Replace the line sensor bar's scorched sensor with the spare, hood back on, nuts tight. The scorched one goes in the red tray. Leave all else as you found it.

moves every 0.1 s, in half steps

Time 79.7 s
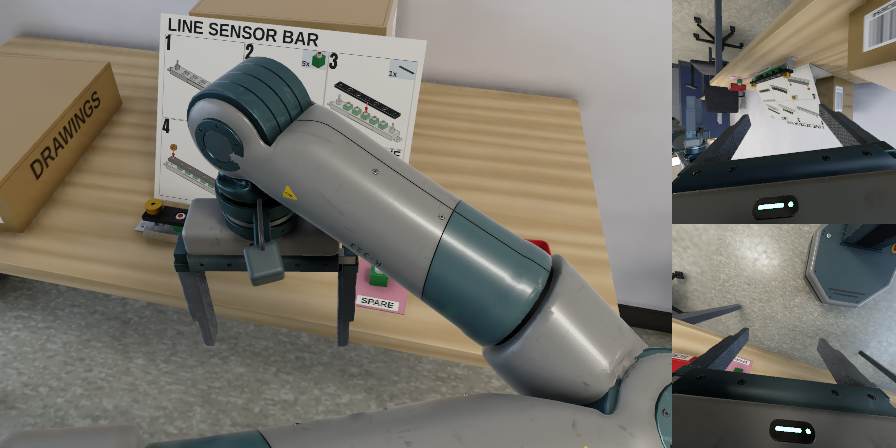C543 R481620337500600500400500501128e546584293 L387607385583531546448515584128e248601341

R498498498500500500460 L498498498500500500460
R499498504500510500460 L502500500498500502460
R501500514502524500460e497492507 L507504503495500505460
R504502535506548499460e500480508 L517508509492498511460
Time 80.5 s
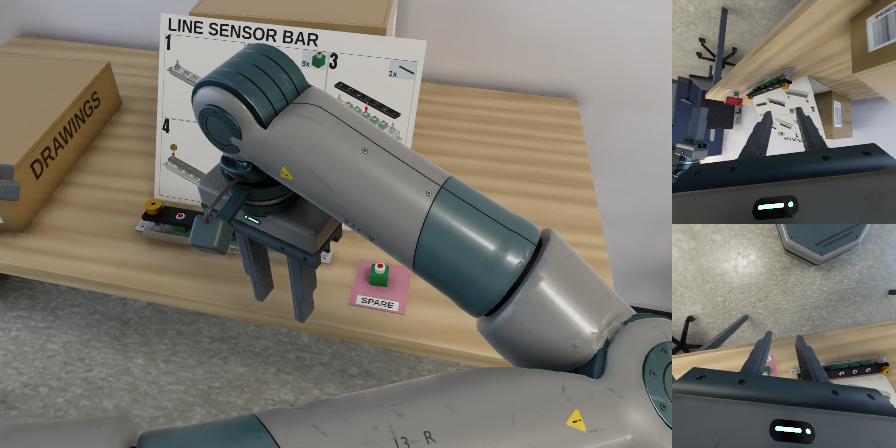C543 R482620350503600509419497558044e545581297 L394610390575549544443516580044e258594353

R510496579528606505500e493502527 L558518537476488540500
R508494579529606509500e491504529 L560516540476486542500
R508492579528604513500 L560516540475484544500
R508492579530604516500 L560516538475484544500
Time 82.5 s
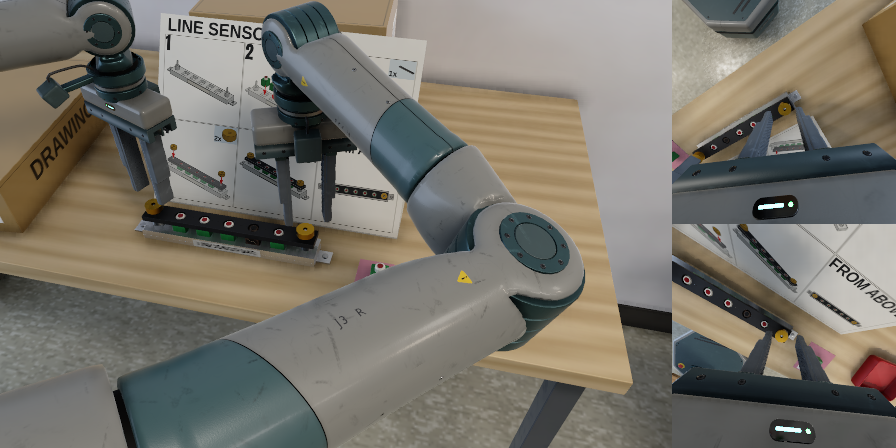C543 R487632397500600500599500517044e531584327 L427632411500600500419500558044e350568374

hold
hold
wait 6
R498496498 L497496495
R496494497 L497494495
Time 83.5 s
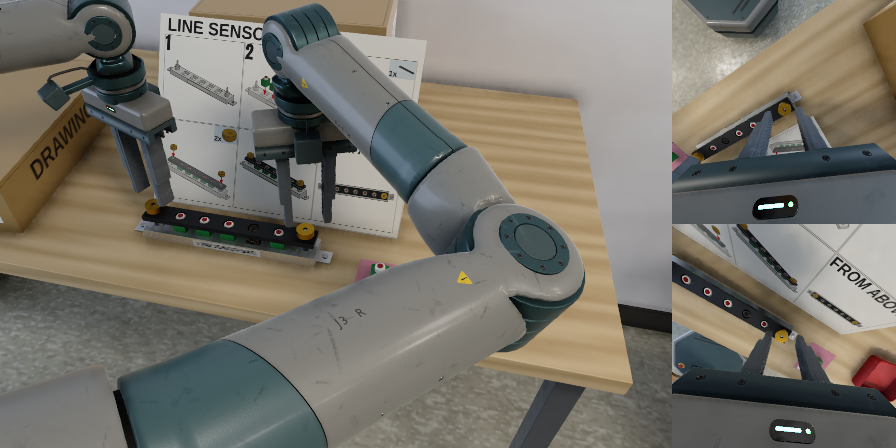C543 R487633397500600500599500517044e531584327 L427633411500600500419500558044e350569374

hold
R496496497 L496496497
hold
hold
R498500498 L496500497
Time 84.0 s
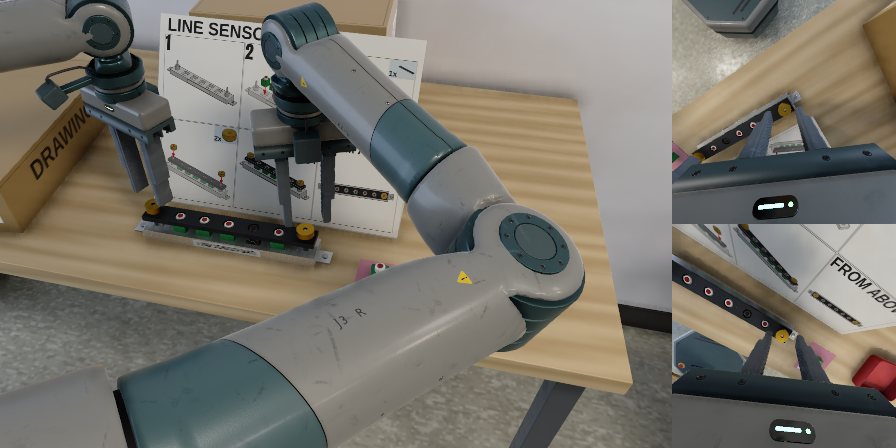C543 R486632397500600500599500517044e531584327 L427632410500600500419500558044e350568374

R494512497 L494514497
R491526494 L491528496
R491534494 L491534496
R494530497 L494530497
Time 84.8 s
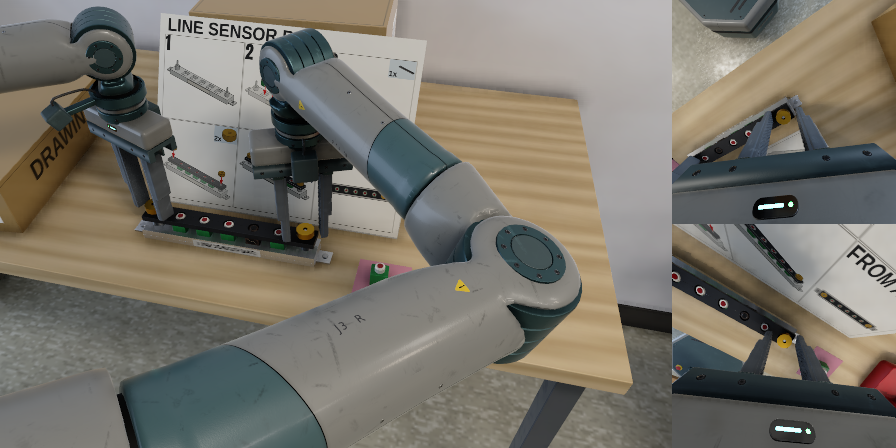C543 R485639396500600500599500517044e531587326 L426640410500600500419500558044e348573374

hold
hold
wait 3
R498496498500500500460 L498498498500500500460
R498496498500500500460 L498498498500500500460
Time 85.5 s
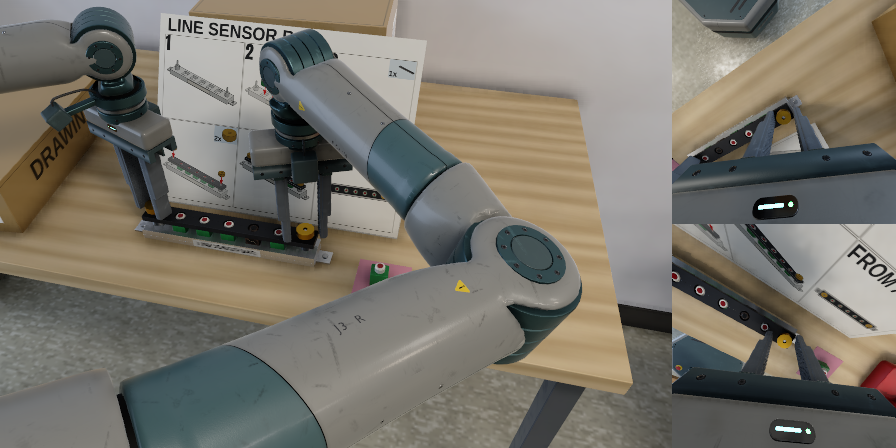C543 R486640396500600500599500517027e531587326 L426640410500600500419500558024e348573374

R498496498500500500460 L498498498500500500465
R496496497500500500490
R498496500500484500490 L498496500500474500500
R498496500500458500490 L498496500500430500500
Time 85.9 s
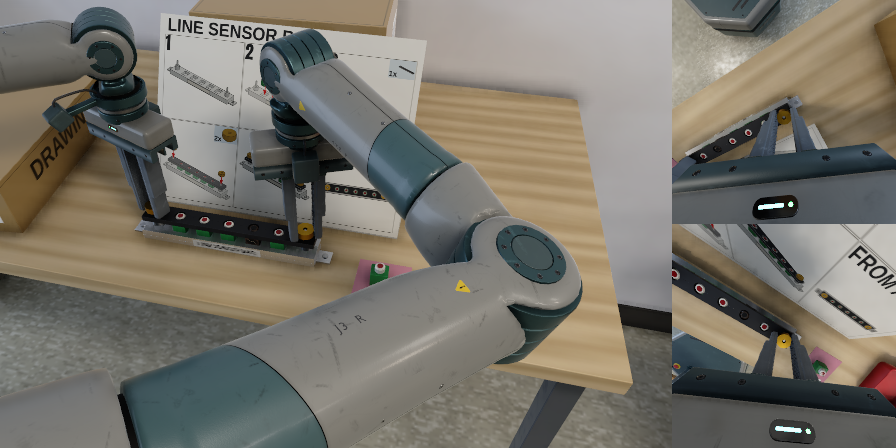C543 R486640396500600500598500521024e531587326 L426640410500600500414500551024e348573374

R498496500500432500500 L498496500500390500500e505504497
R498496500500418500500 L498496500500368500500
R498496500500414500500 L498496500500362500500e507502497
R498496500500414500500 L498496500500360500500
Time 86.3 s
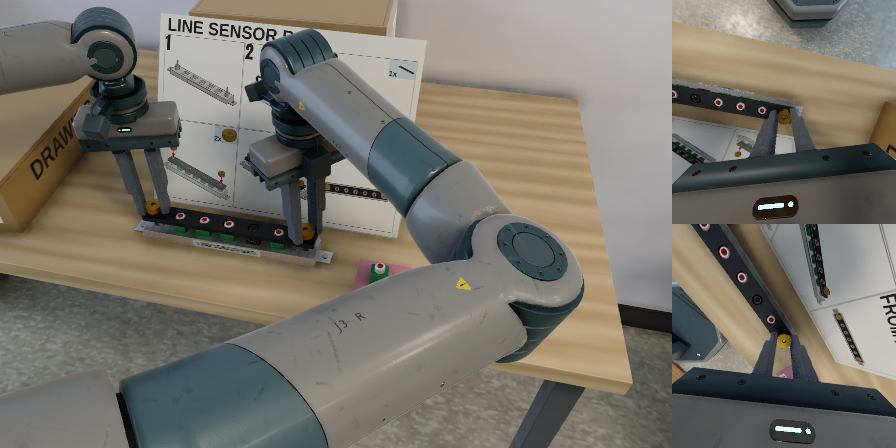C543 R486640396500600500577500563024e531586326 L426640410500600500402500479024e349574374

R498496500500414500500 L498496500500358500500e506500499
R498496498500412500500e499498504 L498496500500358500500
R498496498500412500500 L498496500500358500500
R498496498500412500500 L498496500500358500500
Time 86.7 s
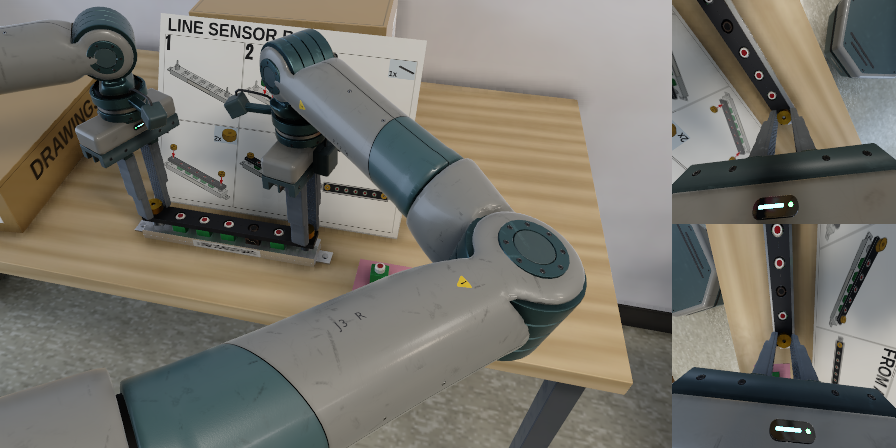C543 R486639396500600500536500593024e532586326 L426639410500600500451500413024e349573374

R498496500500414500500 L496496497500358500500
R498496500500414500500 L496496497500358500500
R498496500500414500500 L496496497500358500500
R498496498500412500500 L496496497500360500500e507508497
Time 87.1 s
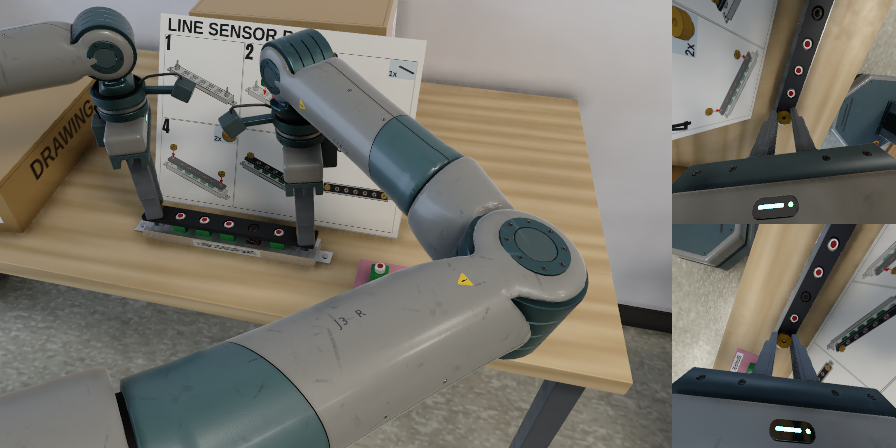C543 R486639396500600500485500599024e532585326 L426639410500600500532500405024e349575374

R498496498500412500500 L496496497500360500500
R498496498500412500500 L496496497500360500500e508500500
R498496498500414500500e500502502 L496496497500358500500
R498496498500414500500 L496496497500358500500
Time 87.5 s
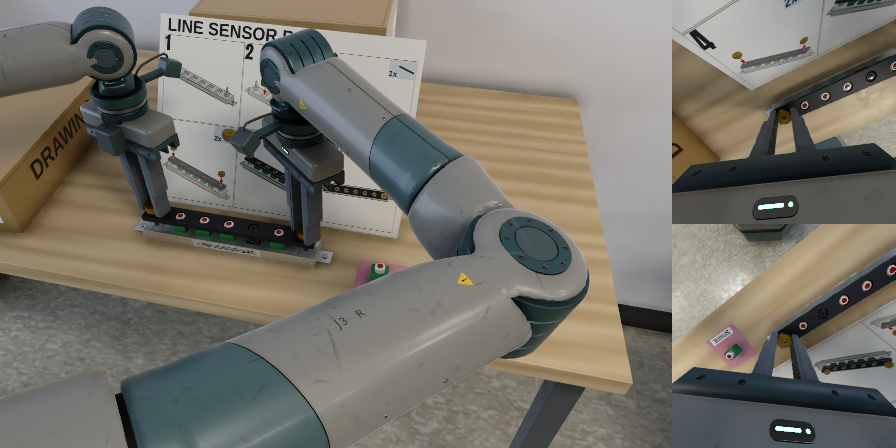C543 R486639396500600500438500579024e532585326 L426639410500600500592500460024e349576374

R498496498500412500500 L496496497500358500500
R498496498500412500500 L496496497500358500500
R498496498500412500500 L498496498500358500500
R498496498500414500500 L498496498500360500500
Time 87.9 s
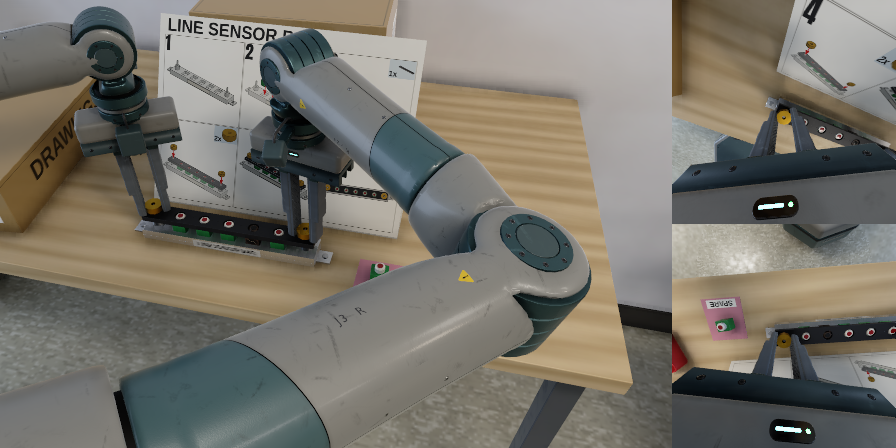C543 R486639396500600500407500537024e532584326 L426639410500600500591500541024e349577374

R498496498500414500500 L498496498500360500500e507512495
R498496498500414500500 L498496498500358500500
R498496498500412500500 L498496498500358498500e506506499
R498496498500424500500 L498496498500376498500
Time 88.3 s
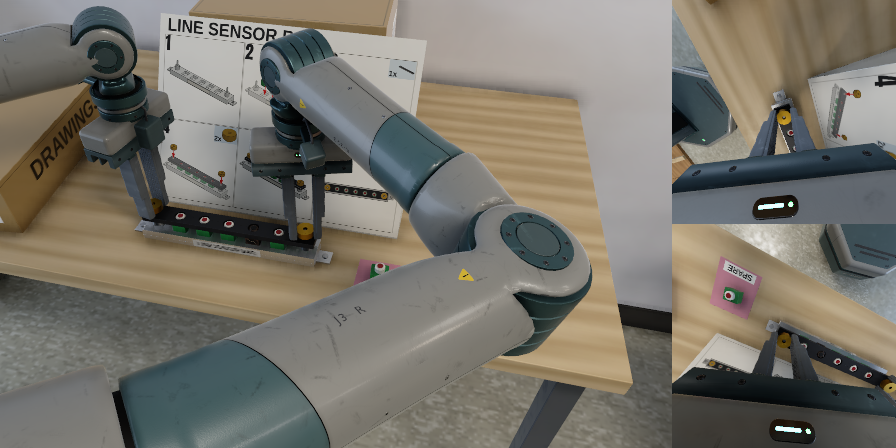C543 R486639396500600500401500487024e532583326 L426639410500600500531500595024e349579373

R498496498500450500500 L498496498500420500500
L498496498500460500500
R498496498500492500500
hold
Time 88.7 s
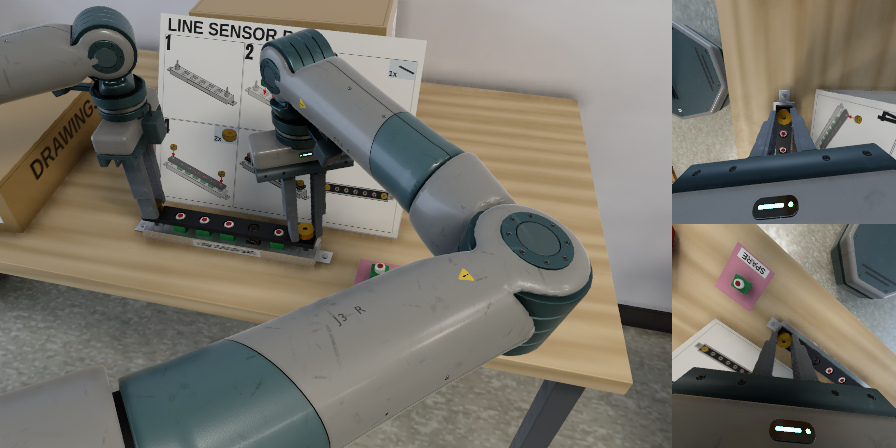C543 R486639396500600500404500471024e532583326 L426639410500600500505500600024e349580373

hold
R498496498500520500511 L498496498500520500511
R498496498500544500500 L498496498500546500500e504492499
R498496498500582500500 L498496498500582500500e502476500
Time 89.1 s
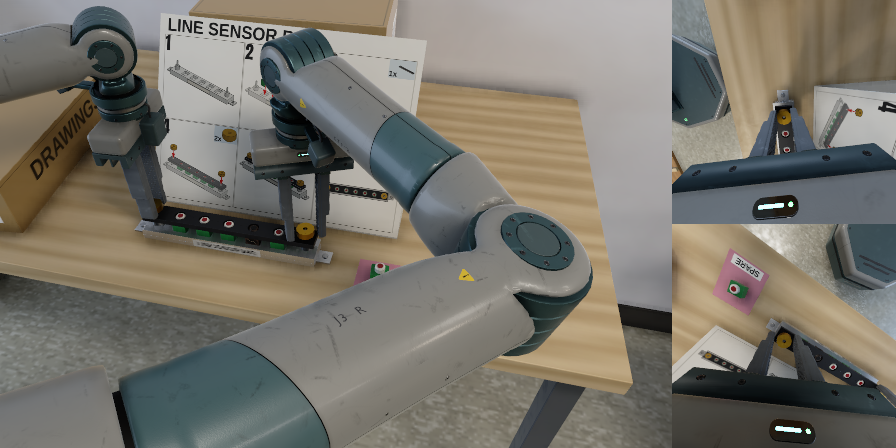C543 R486639396500600500401500486035e532583326 L426639410500600500521500598024e349579373

R498498498500612500500 L498496498500612500500
R498498498500632500500 L498496498500632500500e502480500
R498498498500638500500 L498496498500640500500
R496498497500642500500 L498498498500642500500
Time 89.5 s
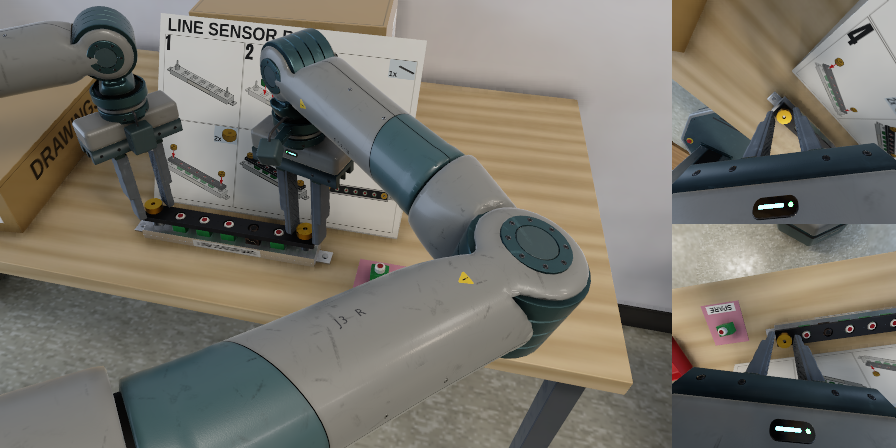C543 R486639396500600500419500558035e532584326 L426639410500600500583500556035e349576374

R496498499500642500500e497502504 L498498498500642500500e504490501
R498498500500642500500 L498498498500642500500
R498496498500642500500 L498496500500642500500
R498496498500642500500 L498498498500642500500
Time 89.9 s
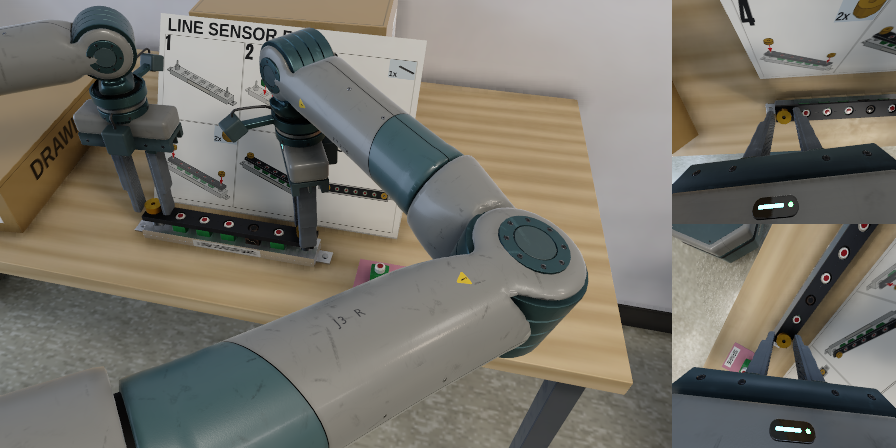C543 R486639396500600500490500599035e532585326 L426639410500600500597500476035e349574374

R498498498500642500500 L498498498500642500500e508494500
R498498498500642500500 L496498497500642500500
R498498498500644500500 L496498497500642500500
R498496498500644500500 L498498498500642500500
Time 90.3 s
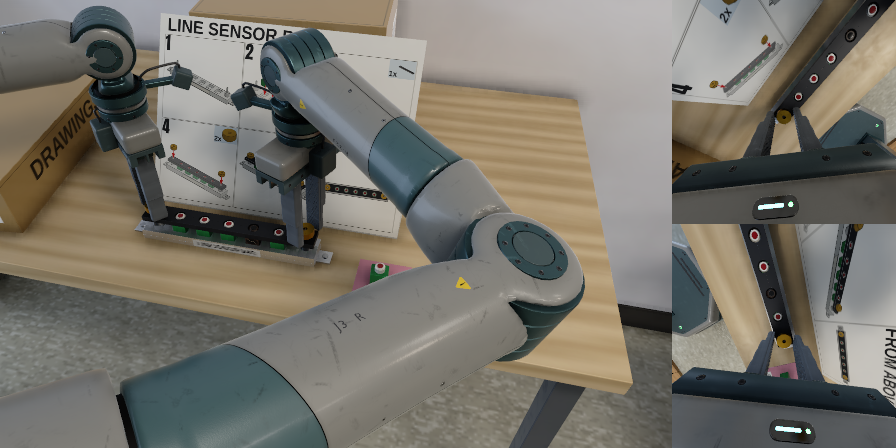C543 R486639396500600500568500574035e531586326 L426639410500600500547500412035e348574374

R498498500500642500500 L498498498500644500500e505498497
R498498500500642498500 L498498498502644500500
R498498500500642498500 L498498500502642500500
R498498498500642498500 L498498498500642500500
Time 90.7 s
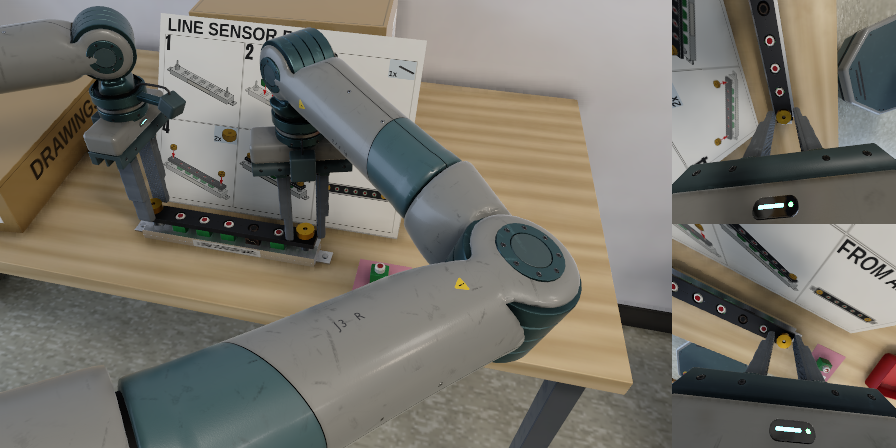C543 R486639396500600500600500498035e531587326 L426639410500600500465500406035e349573374

R498498498500642500500 L498498498500642500500e506494499
R498496498500642500500 L498498498500642500500
R498496498500642500500e497508504 L498496500500642500500
R498496498500642498500 L498496498500642500500
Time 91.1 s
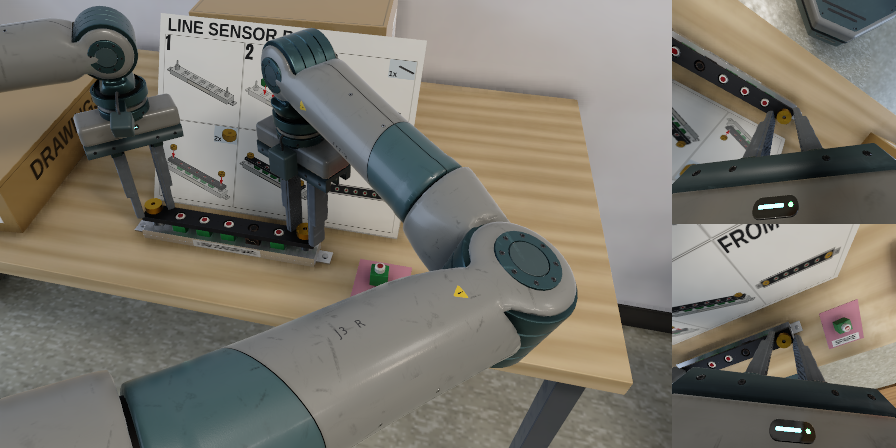C543 R486639396500600500565500424035e531589326 L426639410500600500407500464035e349572374

R498498498500644498500 L496498497500642500500
R498498498500644498500 L496498497500644498500e502502500
R498498500500642500500 L498498500500644498500
R498496500500638500500 L498498498500640500500
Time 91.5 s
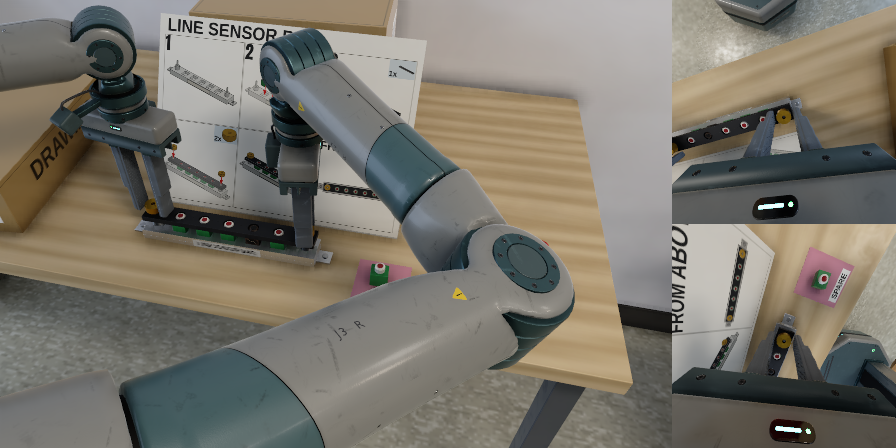C543 R486639396500600500487500401035e531589326 L426639410500600500411500546035e348572374

R498498498500604500500 L498498498500604500500
R498498498500560500500 L498498498500558500500
hold
hold
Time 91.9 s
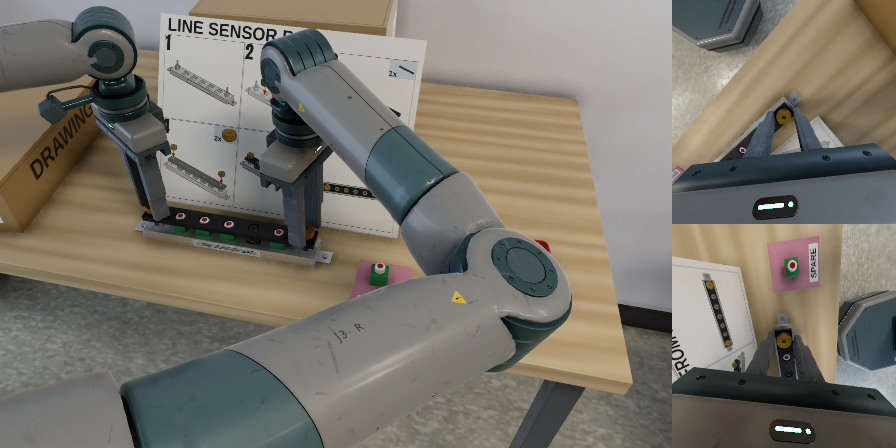C543 R486639396500600500452500412035e530591326 L426639410500600500433500574035e349572374

hold
hold
R498496498500480500465 L498496498500480500465e504496499
R498496498500456500500e502490502 L498496498500456500500
R498496498500418500500e508456501 L498496498500420500500
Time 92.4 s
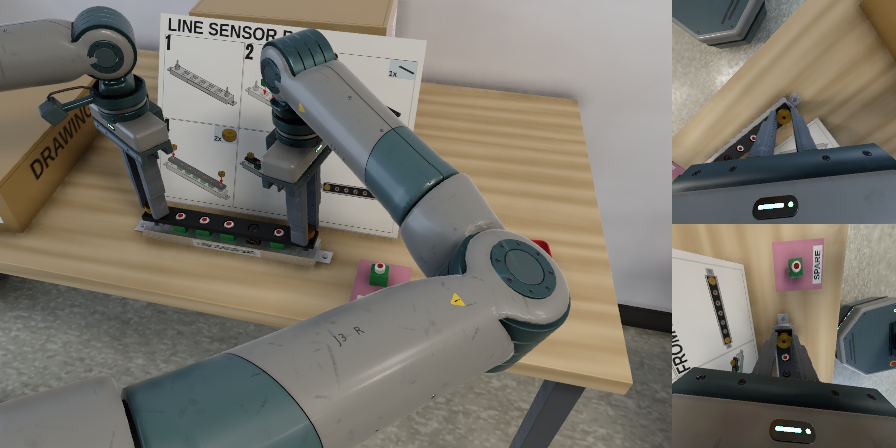C543 R486639396500600500461500408024e530591327 L426639410500600500426500567026e349572374

R498496498500388500500 L498496498500388500500
R498496498500368500500e506462501 L498496498502368500500
R498496498500360500500 L498496498502360500500
R498496498500358500500 L498496498502358500500
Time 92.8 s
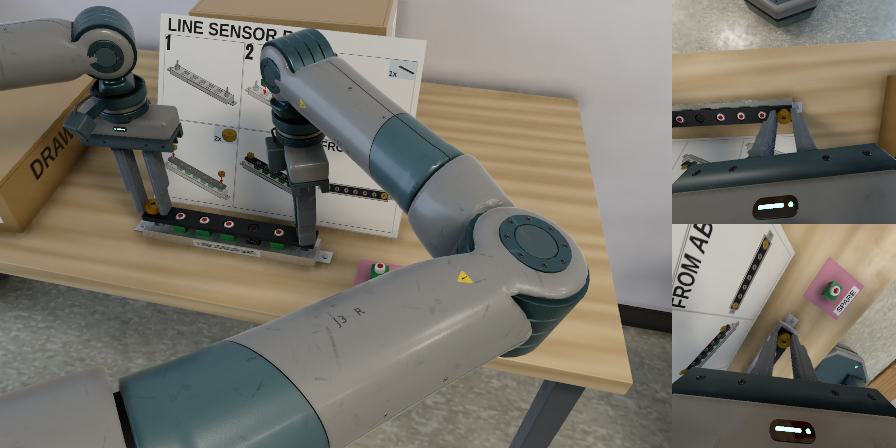C543 R486639396500600500531500405024e532584326 L426639410500600500400500503026e349571374

R498496498500358500500 L498496498500358500500
R498496500500358500500 L498496498500358500500
R498496500500358500500 L498496498500358500500e507506497
R498496500500358500500 L498496498500358500500
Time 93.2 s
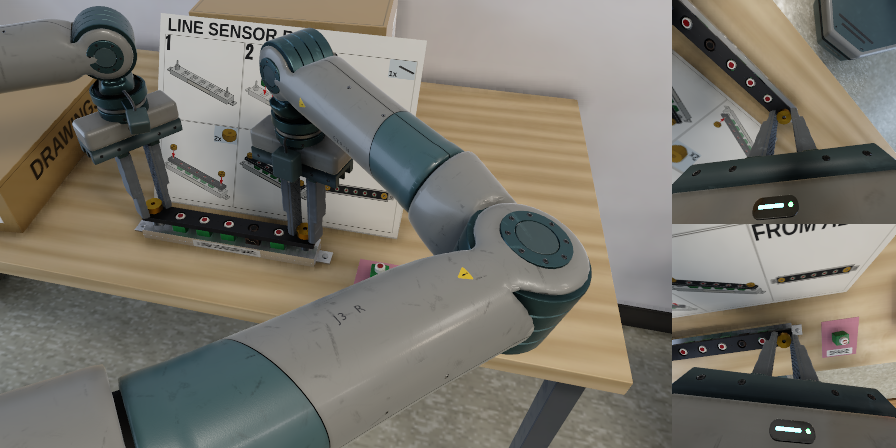C543 R486639396500600500592500460024e532583326 L426639410500600500431500428026e349573374

R498496500500358500500 L498496498500358500500e507502497
R498496498500356500500 L498496498500358500500
R498496498500356500500 L498496498500356500500e506500499
R498496498500358500500e499498504 L498496498500356500500
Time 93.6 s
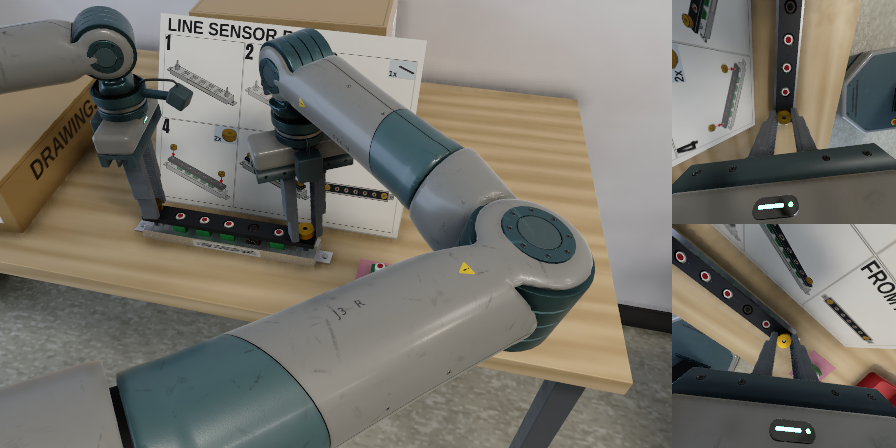C543 R486639396500600500595500532024e532582326 L426639410500600500498500400026e349573374

R498496500500358500500 L498496498500358500500
R498496500500358500500 L498496498500358500500
R498496500500358500500 L498496498500358500500
R498496500500358500500 L498496498500356500500
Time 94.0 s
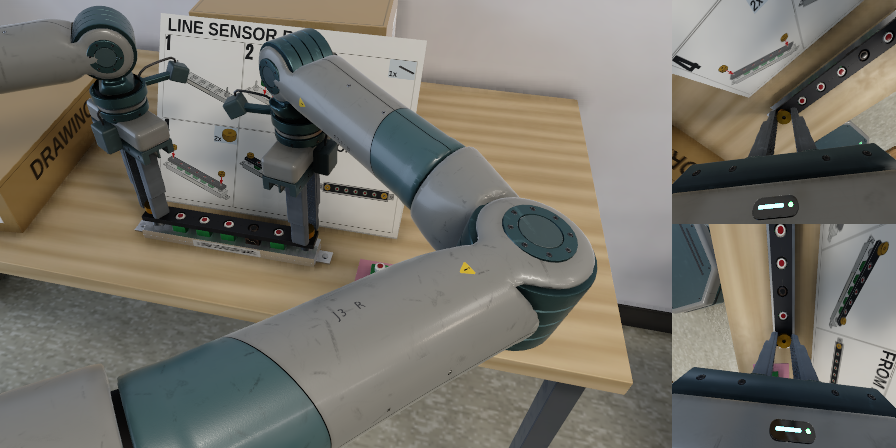C543 R486639396500600500529500596024e532581326 L426639410500600500580500440026e349574374

R498496498500356500500 L498496498500356500500e507508497
R498496498500356500500 L498496498500358500500
R498496498500356500500 L498496498500358500500
R498496498500358500500 L498496498500358500500e507506497
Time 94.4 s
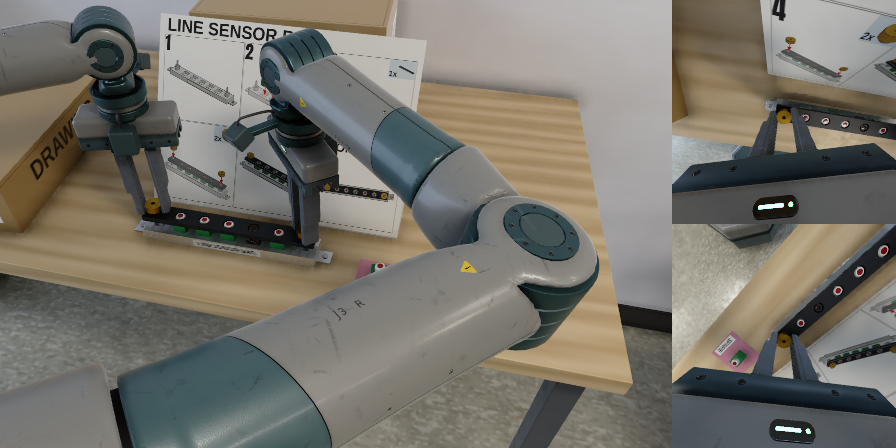C543 R486639396500600500457500590024e533581326 L426639410500600500600500510026e349575374

R498496498500358500500 L498496498500358500500
R498496498500358500500 L498496498500358500500e507504497
R498496498500358500500 L498496498500356500500
R498496498500360500500 L498496498500360500500e507504497
